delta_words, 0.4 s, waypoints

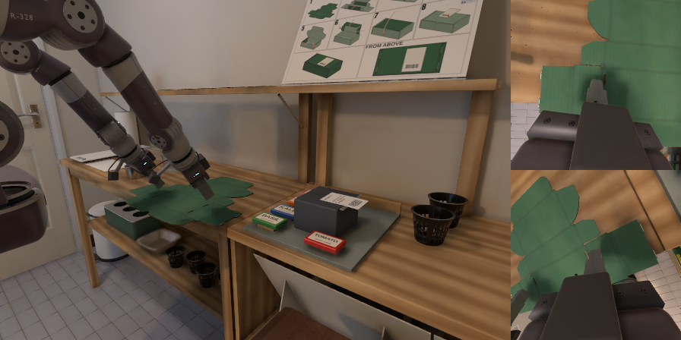R -143 281 772, 32 85 42, 53 21 -82, 0. L -334 298 930, 39 83 40, 69 3 -72, 0. Base. Camera 1134, -1 27 96, 100 3 0

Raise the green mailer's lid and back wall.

R right 69 up 10 away 37 tipaway 19 ccw 6 tipleft 26 L right 16 up 1 near 38 tipnear 1 cw 37 tipleft 4 B500500500
